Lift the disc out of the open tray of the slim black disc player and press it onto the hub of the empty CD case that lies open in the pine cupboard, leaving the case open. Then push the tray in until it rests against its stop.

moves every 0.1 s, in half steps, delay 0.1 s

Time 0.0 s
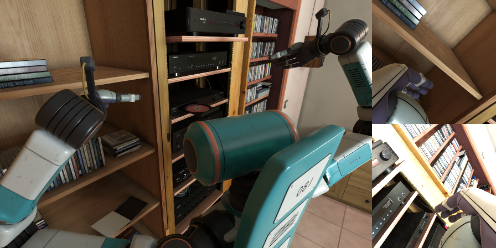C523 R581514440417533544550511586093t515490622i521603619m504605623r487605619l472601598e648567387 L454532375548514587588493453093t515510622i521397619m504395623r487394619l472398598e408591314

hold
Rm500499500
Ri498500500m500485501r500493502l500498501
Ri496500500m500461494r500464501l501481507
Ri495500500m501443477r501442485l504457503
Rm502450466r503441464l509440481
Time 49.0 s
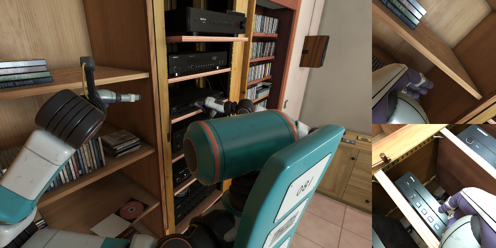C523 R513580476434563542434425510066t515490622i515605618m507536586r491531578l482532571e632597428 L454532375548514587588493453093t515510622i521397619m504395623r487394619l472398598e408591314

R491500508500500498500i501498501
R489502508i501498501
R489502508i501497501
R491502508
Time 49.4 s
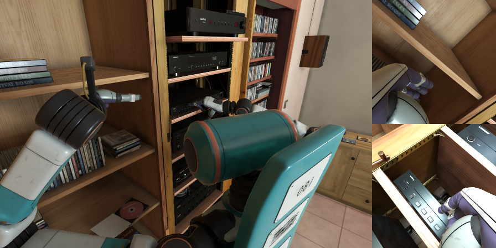C523 R512580477434563542434425510065t515490622i516605618m507536586r491531578l482532571e630596429 L455532375548514587588493453093t515510622i521397619m504395623r487394619l472398598e408591314

R489502508
R486504511
R484506513i500498501
R482508515
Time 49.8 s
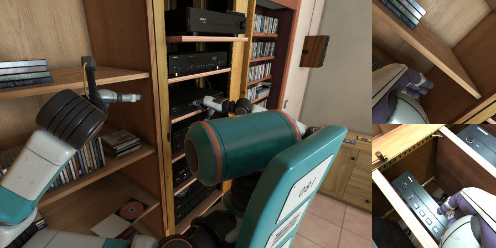C523 R511579477433562542435424509064t515490622i516601619m507536586r491531578l482532571e629596430 L455532374548514587588493453093t515510622i521397619m504395623r487394619l472398598e407591314

R495502505500500500500
Ri499503499
Ri499503499
Ri499504498
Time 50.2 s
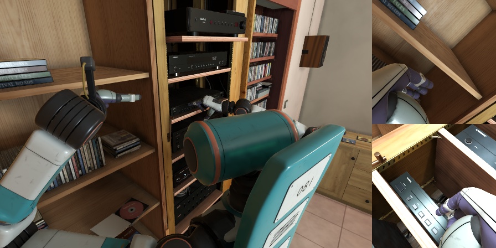C523 R511579478432561542436423508063t515490622i516600620m507536586r491531578l482532571e630597430 L455532375548514587588493453093t515510622i521397619m504395623r487394619l472398598e407591314

R494502503i499504498
Ri499505498
hold
R493502505i499506497
R489504508
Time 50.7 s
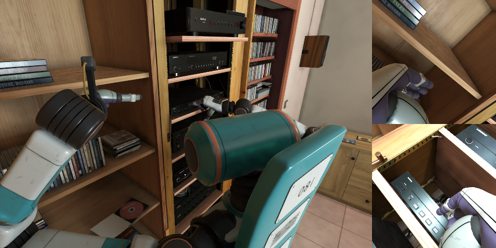C523 R511579477433561542436424508064t515489622i516601619m507536586r491531578l482532571e630597430 L455532375548514587588493453093t515510622i521397619m504395623r487394619l472398598e408591314

R488506510
R486508513i499505498
R482510515i499504499
R481512518i499503499
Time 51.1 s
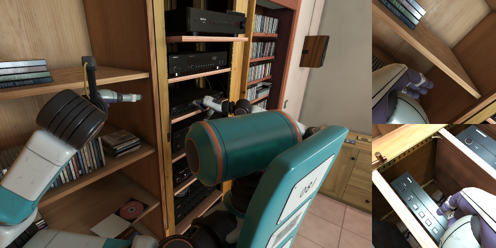C523 R510579478432560542437423507063t515489622i516600619m507536586r491531578l482532571e629597431 L456532374548514587588493453093t515510622i521397619m504395623r487394619l472398598e408591314

R479514520i499501500
R479514522i498500500
R479516522i498499501
Ri498498501
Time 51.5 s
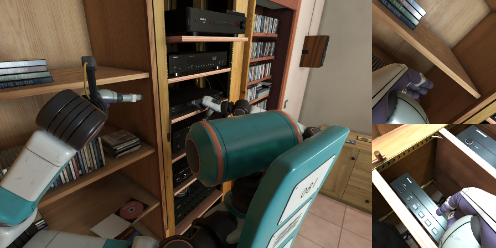C523 R509579478431559543438422506063t515489622i516599620m507536586r491531578l482532571e628597431 L456532374548514587588493453093t515510622i521397619m504395623r487394619l472398598e407591314

Ri498497501
Ri498496500
R489514516i498496500
Ri498496500
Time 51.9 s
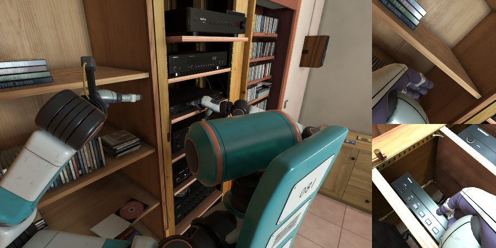C523 R508579479431559542437422506064t515489622i516601619m507536586r491531578l482532571e628597432 L455532374548514587588493453093t515510622i521397619m504395623r487394619l472398598e408591314

hold
Ri498493502
Ri498491503
Ri498489503
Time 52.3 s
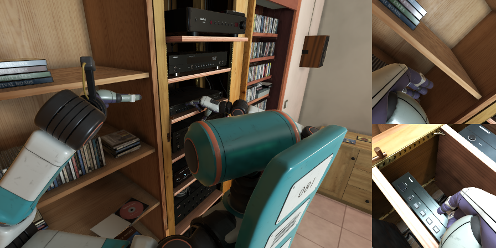C523 R508580479432560542437423507065t515489622i516603619m507536586r491531578l482532571e627597432 L455532374548514587588493453093t515510622i521397619m504395623r487394619l472398598e407591314

Ri499488503
hold
hold
hold
hold
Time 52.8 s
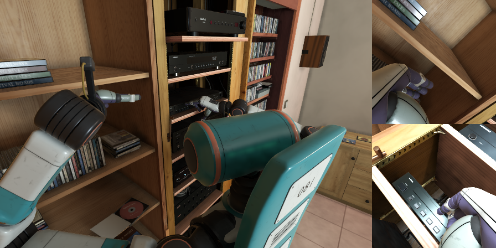C523 R507579480432560542437423507064t515489622i515602619m507536586r491531578l482532571e627597432 L455532375548514587588493453093t515510622i521397619m504395623r487394619l472398598e408591314

hold
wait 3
R506508501i500488503
R513506494i501488503
R515506491
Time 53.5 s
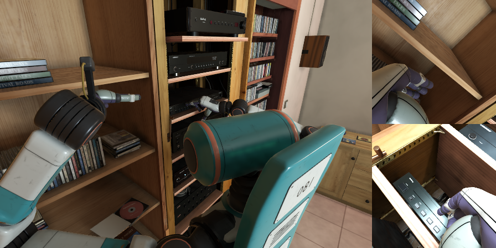C523 R508580479433561542436424508060t515489622i515593621m507536586r491531578l482532571e628597431 L454532375548514587588493453093t515510622i521397619m504395623r487394619l472398598e408591314

R511498492i500506499
R505496493i500511497
R501496496i500510497
hold
